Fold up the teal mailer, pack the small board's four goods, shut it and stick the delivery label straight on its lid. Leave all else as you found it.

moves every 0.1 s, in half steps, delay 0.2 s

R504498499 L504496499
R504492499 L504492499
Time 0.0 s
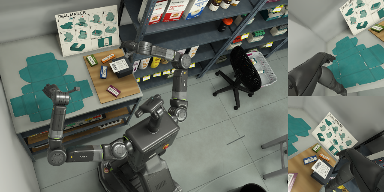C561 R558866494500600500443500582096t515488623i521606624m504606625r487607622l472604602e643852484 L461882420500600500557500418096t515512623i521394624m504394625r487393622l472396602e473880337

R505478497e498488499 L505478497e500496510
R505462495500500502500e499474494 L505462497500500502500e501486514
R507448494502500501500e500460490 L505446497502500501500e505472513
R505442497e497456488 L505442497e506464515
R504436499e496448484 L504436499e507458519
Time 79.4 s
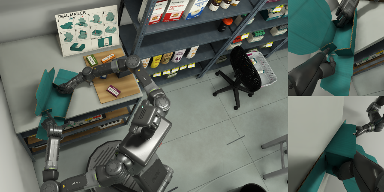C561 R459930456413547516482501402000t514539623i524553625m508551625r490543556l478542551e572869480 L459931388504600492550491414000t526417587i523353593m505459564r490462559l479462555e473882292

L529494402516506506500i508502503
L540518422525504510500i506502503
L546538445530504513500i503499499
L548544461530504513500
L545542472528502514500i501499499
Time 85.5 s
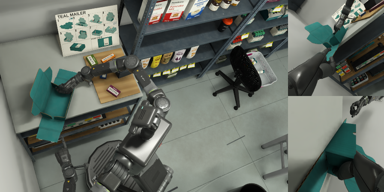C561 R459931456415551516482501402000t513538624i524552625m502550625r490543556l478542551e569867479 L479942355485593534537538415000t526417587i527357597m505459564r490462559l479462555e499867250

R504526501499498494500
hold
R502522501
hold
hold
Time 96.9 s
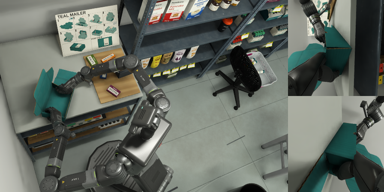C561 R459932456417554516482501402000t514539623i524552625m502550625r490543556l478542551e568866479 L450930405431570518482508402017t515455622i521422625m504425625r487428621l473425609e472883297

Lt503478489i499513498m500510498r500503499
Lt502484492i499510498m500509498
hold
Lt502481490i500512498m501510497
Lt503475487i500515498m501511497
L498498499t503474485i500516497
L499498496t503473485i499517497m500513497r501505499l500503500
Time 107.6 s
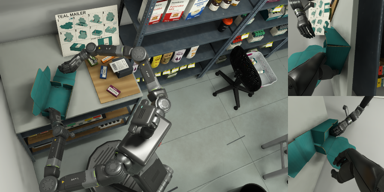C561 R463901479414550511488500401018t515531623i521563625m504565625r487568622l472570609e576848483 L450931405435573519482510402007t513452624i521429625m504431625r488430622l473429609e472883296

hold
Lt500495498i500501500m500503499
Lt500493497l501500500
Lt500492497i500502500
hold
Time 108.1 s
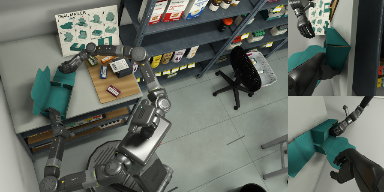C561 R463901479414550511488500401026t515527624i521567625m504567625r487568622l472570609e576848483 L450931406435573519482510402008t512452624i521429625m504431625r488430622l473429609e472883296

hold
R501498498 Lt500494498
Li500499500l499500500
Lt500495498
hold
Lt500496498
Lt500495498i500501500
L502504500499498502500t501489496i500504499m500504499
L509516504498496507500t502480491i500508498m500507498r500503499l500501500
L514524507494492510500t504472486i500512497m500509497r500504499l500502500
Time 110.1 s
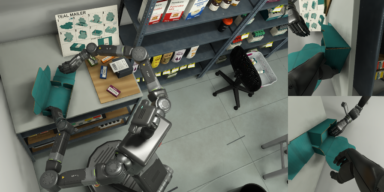C561 R465901479416553512484497401026t515526624i521567625m504567625r487568622l472570609e578847483 L451931407431572506491500400004t512450623i521432624m504431625r487431621l472430609e471884304

R538478505473526482500 L476510512499514502500l501502499
R538478505473526482500e543470506 L476510512499514502500
R537478507473524482500e541480506 L476510512499516502500
R537478507473524482500e541484506 L476510512499516504500
R537478507473524482500e538484505 L476510512499516504500
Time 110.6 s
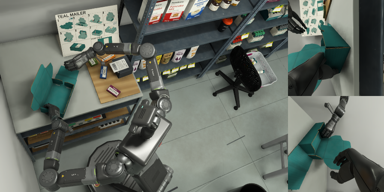C561 R475896481428568515461479410026t515526624i521567625m504567625r487568622l472570609e588839485 L446931412432572515479500402004t513450623i521432624m504431625r487431621l473431609e470881305

R536478505473524482500e538482503 L476510512499514502500
R537478507472524480500e537482501 L477510514500514502500
R537478509473524482500e538490503 L477510514500516502500t506467480i499514496r501504499l500501500
R540482513471524483500e542496504 L479512514500516502500
R545486522468520487500e547510507 L479512514499516502500
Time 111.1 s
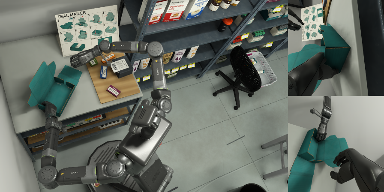C561 R485891482442581511440467427026t515526624i521567625m504567625r487568622l472570609e597835486 L441931416434572523466499406004t513450623i521432624m504431625r487431621l473431609e468876307

R550496535468510496500e550536512 L479512516499516502500
R551510549468498506500 L482514517499516502500
R545524557473488517500 L482514517500516502500
R534526551483484521500 L476510512501512504500
R516518529494488516500 L476510504
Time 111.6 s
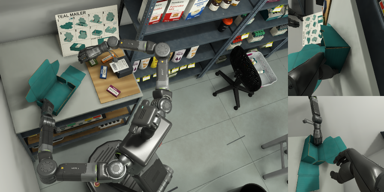C561 R497889489448585495430454445026t515526624i521567625m504567625r487568622l472570609e609841488 L438931420438572532453499412004t513450623i521432624m504432625r488431621l473431609e466866314

L481510499
Lt505467480l500501500e501508504
R499496494
hold
hold
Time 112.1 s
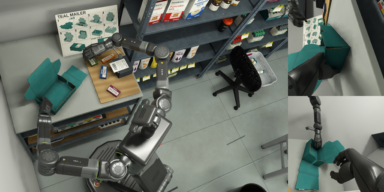C561 R501893495440579485440443444026t515526624i521567625m504567625r487568622l472570609e611850490 L436931423440571536449500414004t513450623i521432624m504431625r488431621l473431609e466856320

hold
hold
hold
R495500497
hold
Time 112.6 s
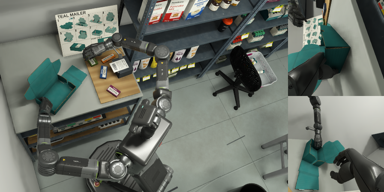C561 R501893495441579485439443444026t515526624i521567625m504567625r487568622l472570609e611850490 L436931423440571536449500414004t513450623i521432624m504431625r488431621l473431609e466856320

hold
hold
R499504502497498503500 L490512494510500498500e500564469
R498510507495496505500 L488512493518500491500e506606443
R496518509495494505500 L486514487526500487500e515628438
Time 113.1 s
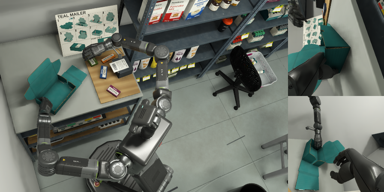C561 R501893495441579485439443444026t515526624i521567625m504567625r487568622l472570609e610850490 L436931423440571536449500414004t513450623i521432624m504431625r488431621l473431609e466856320

R494518508496494507500 L486514487528500487500t504467480
R495520512494494508500 L489516488530500486500
R497520513494494510500 L489516488532498486500
R497518511494492510500 L491516488532498486500
R497520511496492507500 L493516487530498486500
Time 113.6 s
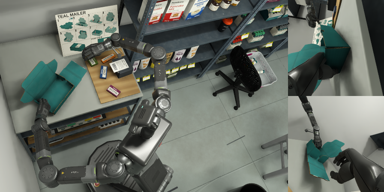C561 R500897497437575478445438444026t515526624i521567625m504567625r487568622l472570609e606855490 L434932422449570550450522417004t512450623i521432624m504431625r488431621l473431609e470883308

R494540508494492508500 L493516489522498490500
R493572498492490510500 L496512493514498497500
R487576483494488510500 L497510497
R477554467497488505500
R470524456500490502500
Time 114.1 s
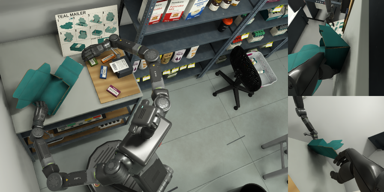C561 R499904500434569471453432444026t515526624i521567625m504567625r487568622l472570609e598864489 L434933420456564563454544423004t512449623i521431624m504431625r488431621l473431609e479900306

R469512450504490499500
R478506462
R489502480502496500500
hold
R500498498
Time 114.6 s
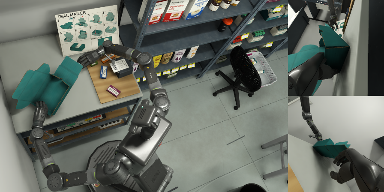C561 R492915490435567464461430440026t515526624i521567625m504567625r487568622l472570609e590869487 L433933420457564564454545424004t512449623i521431624m504431625r488431621l473432609e479901306

Lt503468481i500516496r500503500l500501500
R499498496501500498500t500496500i500504500m500504500r500504500l500504500 L500508500497498505500
R496502491512496489500t500491500i500509500m500509500r500510500l500510500 L503504503484498512500
R490504486520492481500t500490500i500510500m500510500r500510500e481462499 L504502507473500517500
R485502481527492477500l500507500 L504502509466500521500e452402514
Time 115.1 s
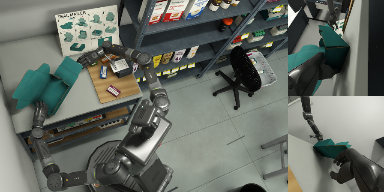C561 R492915489436568464461431439029t515525624i521569625m504569625r487570622l472572609e589869487 L433933420456564563454544423004t512449623i521430624m504431625r488431622l473432609e479901306

R483502480529494474500 L507502511467500523500
R482500476529498474500m500502500 L508504508465498523500
R481496474529500476500 L508504506464500521500e468380551
R481494472530500478500 L507502504464500521500t502467480m501509498r500504499l500499500e481404554
R483496473528500479500 L507504504466500519500
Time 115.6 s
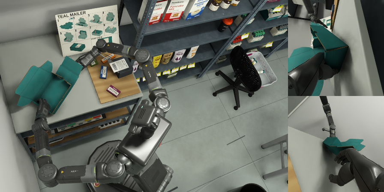C561 R489917485452585477453453426046t515516624i521578625m504577625r487578622l472580609e585859486 L434932422445570547449517416004t513450623i520430624m504432624r488433621l473432609e469877310

R487496481517500487500 L505504503476498512500
Lt500466479m501507498r500498501l500501500
R501496498502500500500
hold
hold
